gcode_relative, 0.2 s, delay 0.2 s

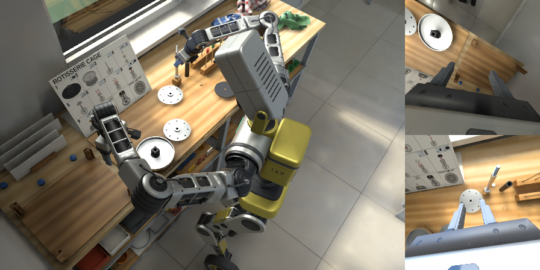R 504 -299 242, 48 -10 -87, -19 -98 0, 34. L 456 266 305, 0 0 -100, 0 100 0, 80. Base. Camera -8 722 1276, 19 -55 -81, -91 -42 7

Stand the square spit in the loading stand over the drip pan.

T1 G91 G1 X3.4 Y-18.2 Z0.9 A-0.1 B-0.8 C-0.6 S33.6
